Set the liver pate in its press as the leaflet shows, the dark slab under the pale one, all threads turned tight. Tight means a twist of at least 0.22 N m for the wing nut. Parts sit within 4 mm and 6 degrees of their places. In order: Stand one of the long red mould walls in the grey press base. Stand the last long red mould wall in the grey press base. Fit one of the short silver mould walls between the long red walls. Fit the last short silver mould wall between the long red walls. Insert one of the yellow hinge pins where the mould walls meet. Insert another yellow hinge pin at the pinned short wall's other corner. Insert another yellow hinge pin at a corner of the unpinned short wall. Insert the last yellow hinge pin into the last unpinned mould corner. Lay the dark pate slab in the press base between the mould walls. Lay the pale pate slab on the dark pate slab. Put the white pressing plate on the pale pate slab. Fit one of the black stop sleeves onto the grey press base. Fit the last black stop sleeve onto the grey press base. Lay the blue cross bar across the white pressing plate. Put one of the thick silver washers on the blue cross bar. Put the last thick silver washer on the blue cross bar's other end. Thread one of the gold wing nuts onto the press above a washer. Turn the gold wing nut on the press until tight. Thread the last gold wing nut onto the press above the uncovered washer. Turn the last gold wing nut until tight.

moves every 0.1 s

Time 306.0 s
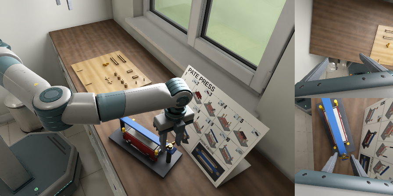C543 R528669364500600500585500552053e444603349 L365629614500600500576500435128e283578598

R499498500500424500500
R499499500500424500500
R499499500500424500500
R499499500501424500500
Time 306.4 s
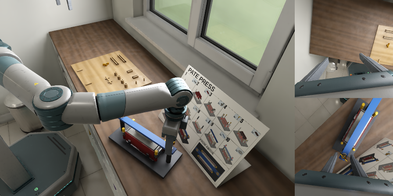C543 R528669364500600499521501598053e444602349 L365629614500600500576500435128e283578598

R499498500501424500500e501503500
R498498500501424500500
R498498500500423500500
R498499500500423500500
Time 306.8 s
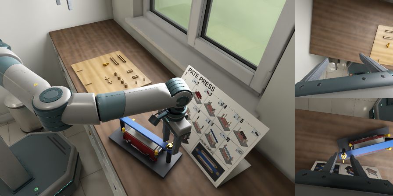C543 R528669364500600500444500583053e444603349 L365629614500600500576500435128e283578598

R499499500500423500500
R499499500500424500500
R499499500500424500500
R498498500500424500500
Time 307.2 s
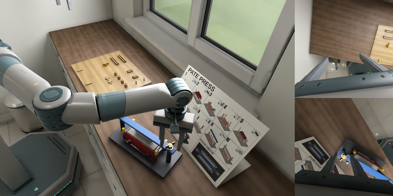C543 R528669364500600500401500516053e444603349 L365629614500600500576500435128e283578598

R498498500500424500500
R498498500500424500500
R498499500500424500500
R499499500500424500500e502505502 Le503500500
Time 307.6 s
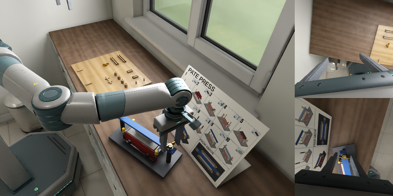C543 R528669364500600500420500440053e444602349 L365629614500600500576500435128e283578598

R499498500500427500500
R499498500500445500500
R499498500500466500500
hold
